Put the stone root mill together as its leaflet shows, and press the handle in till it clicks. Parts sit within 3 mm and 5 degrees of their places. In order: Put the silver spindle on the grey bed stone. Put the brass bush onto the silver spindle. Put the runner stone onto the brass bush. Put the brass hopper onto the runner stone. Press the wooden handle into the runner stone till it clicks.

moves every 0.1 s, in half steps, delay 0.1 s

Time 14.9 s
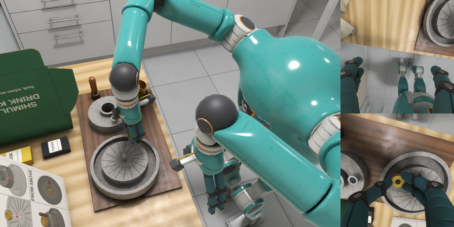C550 R477689381501600500555499416017t500482645i512516647m488516646e490620454 L524659333499600500460500592126t500575645i512426647m488426647e583617290

R480472426
R486492449
R492510472
R496510489
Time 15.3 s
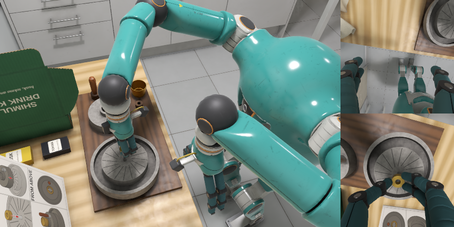C550 R474686370501600500555499416017t500482645i512516647m488516646e492622442 L524659333499600500460500592126t500575645i512426647m488426647e583617290

R498504498
hold
hold
R500506500
R500510500498500502500
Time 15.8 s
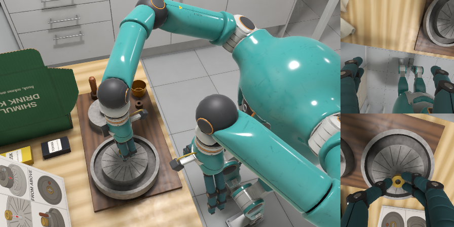C550 R473687369501600499555499416017t500482645i512516647m488516646e491622442 L524659333499600500460500592126t500575645i512426647m488426647e583617290

R500512500
R500510500
R500514500
R500516500
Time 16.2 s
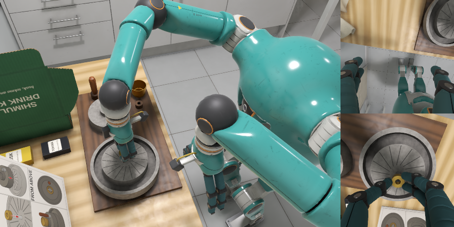C550 R473689369500600498555499416017t500482645i512516647m488516646e491623442 L524659333499600500460500592126t500575645i512426647m488426647e583618290

R500522500
R500526500
R500522500
R500518500
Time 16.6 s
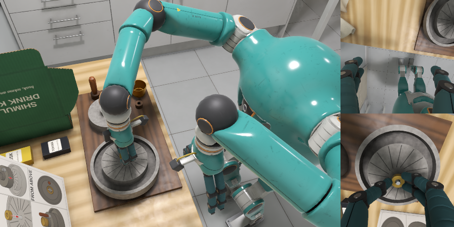C550 R473695369500600498555499416017t500482645i512516647m488516646e490625442 L524659333499600500460500592126t500575645i512426647m488426647e583618290

R500512500
R500508500
R500504500
hold
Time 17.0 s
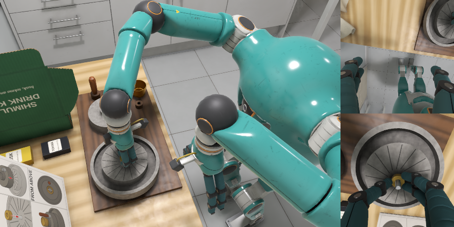C550 R473697369500600498555499416017t500482645i512516647m488516646e490626442 L524659333499600500460500592126t500575645i512426647m488426647e583618290

R500502500
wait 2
R500498500t500506498i500494498m500495498
R500494500t500502499i500498499m500498499
R500480500t500499500i500501500m500501500
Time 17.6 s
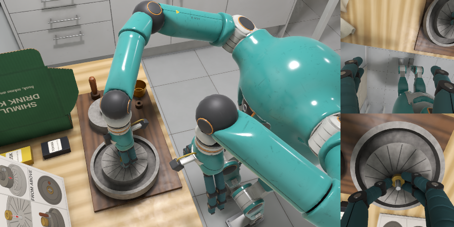C550 R473697369500600498555499416017t500482645i512516647m488516646e490626442 L524659333499600500460500592126t500575645i512426647m488426647e583618290

R499464504500498500500t500498500i500502500m500502500
R496452513500488500500t500497500i500503500m500504500
R490450527500476498500t500496500i500504500m500505500
R485466540500468500500t500489500i500513500m500512500
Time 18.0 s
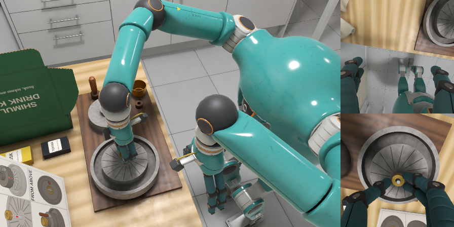C550 R473690370500600498558499419022t500480645i512518647m488519646e490624444 L524659333499600500460500592126t500575645i512426647m488426647e583618290

R482490550500464500500t500481500i500520500m500519500
R481500552500464500500t500476500i500525500m500524500
R482504548500464500500i500519500
R485504544502464500500m500511500
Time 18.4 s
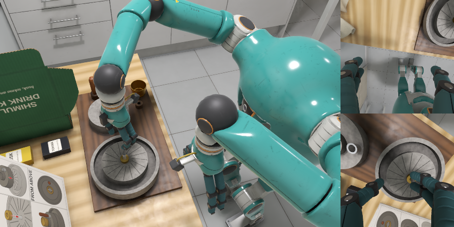C550 R469686380500600498577499436058t500462646i512536647m488536647e489623454 L524659333499600500460500592126t500575645i512426647m488426647e583618290

R485504542502464500500
R485504540500466500500
R485502542500466500500
R485502542500464500500e500500535
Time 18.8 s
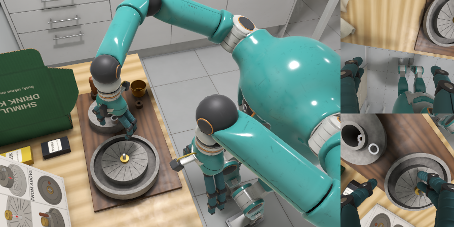C550 R466687390500600499591499460078t500452646i512547647m488547647e487624462 L524659333499600500460500592126t500575645i512426647m488426647e583618290

R485504542500464500500
R485504540500464500500
R485502540502464500500
R485502542502466500500
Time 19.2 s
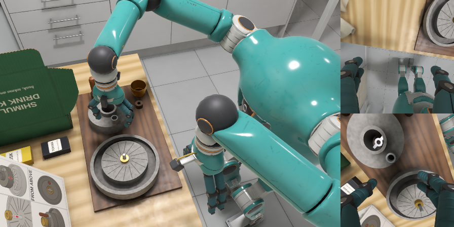C550 R462688400500600499599499489078t500452646i512547647m488547647e487626472 L524659333499600500460500592126t500575645i512426647m488426647e583618290

R485504544500466500500
R482504546500464500500
R482504550500464500500
R481508552500466500500
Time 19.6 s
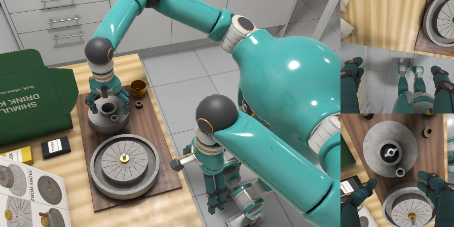C550 R458688410500600499599500517078t500452646i512547647m488547647e488628480 L524659333499600500460500592126t500575645i512426647m488426647e583618290

R481512554502466500500
R488520539502474500500
R493526519500484500500
R497520506500492500500
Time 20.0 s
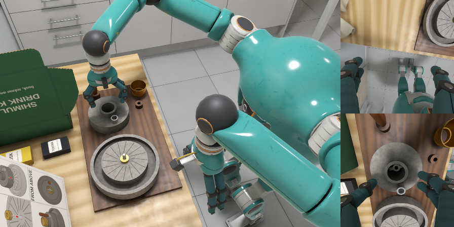C550 R455692419500600500593500538078t500452646i512547647m488547647e489630486 L524659333499600500460500592126t500575645i512426647m488426647e583618290

hold
hold
hold
R498508498t500505500i500496500m500495500
R498516498
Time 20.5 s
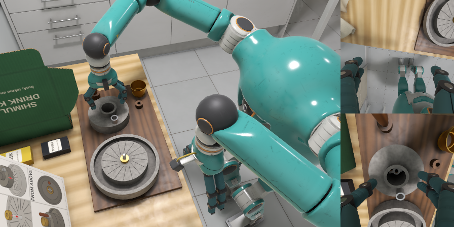C550 R455694420500600500592500540078t500452646i512547647m488547647e489631486 L524659333499600500460500592126t500575645i512426647m488426647e583618290

R498524500t500505500m500495500e498502498
R498528500t500504500i500496500m500495500
R500524498t500504500i500496500m500495500
R500518500t500504500i500495500m500495500
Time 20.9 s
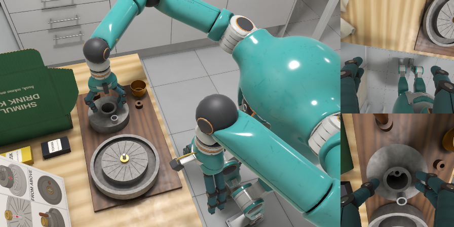C550 R454699419500600500592500539067t500458646i512542647m488541647e488632486 L524659333499600500460500592126t500575645i512426647m488426647e583617290

Rt500505500i500495500m500495500
R500502500t500505500i500495500m500495500
Rt500505500i500495500m500495500
Rt500505500i500495500m500495500
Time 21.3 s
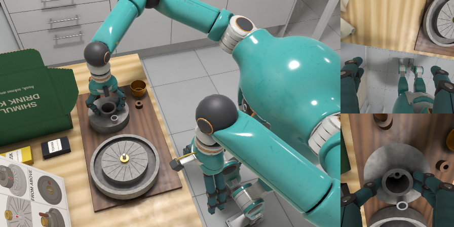C550 R454701419500600500592500539056t500463646i512537647m488535647e488633486 L524659333499600500460500592126t500575645i512426647m488426647e583617290

Rt500500499i500494500m500495500
Rt500499500i500494500m500500499
Rt500507499i500495499m500495499
Rt500523495i500486497m500485497
Rt500535487i500476492m500475493
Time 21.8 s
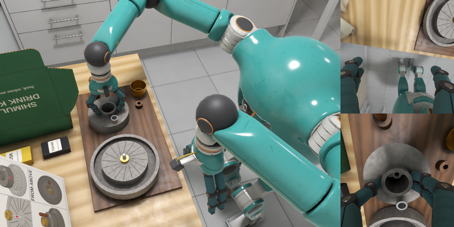C550 R454701419500600500592500539052t500464646i512533647m488533646e488633486 L524659333499600500460500592126t500575645i512426647m488426647e583617290

Rt500538485i500472491m500472491
Ri500471490m500470491
hold
R500496500500498500500
R500482500500494500500
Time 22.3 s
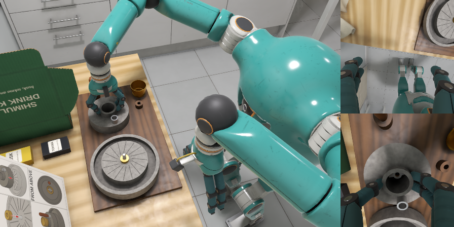C550 R454701419500600500592500539048t500467645i512532647m488532646e488633486 L524659333499600500460500592126t500575645i512426647m488426647e583617290

R500464500500486500500
R500442498498476502500
R500430498498468502500
R502424498500464500500
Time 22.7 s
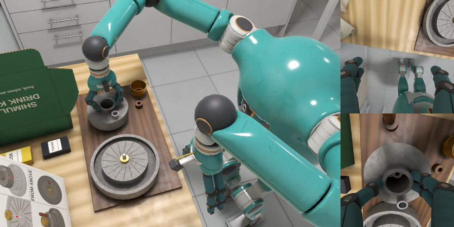C550 R454694420500600500586500551048t500467645i512532647m488532647e488631486 L524659333499600500460500592126t500575645i512426647m488426647e583617290

R502430498500464500500
R500440498500464500500
R500448500500464500500
R503450496500464500500
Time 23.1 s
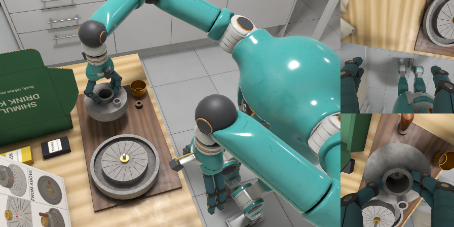C550 R454681419500600500566500575048t500467645i512532647m488532647e490628485 L524659333499600500460500592126t500575645i512426647m488426647e583617290

R505452495500464500500e504484490
R505454493500464500500e504484490
R504456490500464500500e502488488
R506460489500464500500e502486486
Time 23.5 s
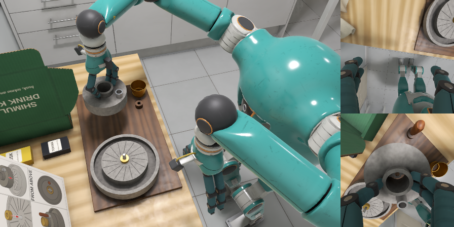C550 R455673418501600500542499591048t500467645i512532647m488532647e490625483 L524659333499600500460500592126t500575645i512426647m488426647e583617290

R507462485500464500500e502488486
R509464481500464500500e501488482
R510466475498464500500e499492480
R510472475500464500500e499494480
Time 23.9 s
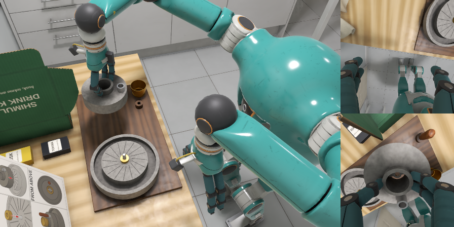C550 R456668415500600500519500598048t500467645i512532647m488532647e490623480 L524659333499600500460500592126t500575645i512426647m488426647e583617290

R512474474500464500500e500492478
R513478472500464500500e500494478 L502500500
R513480472500464500500e498496475
R513484472500464500500e500496478
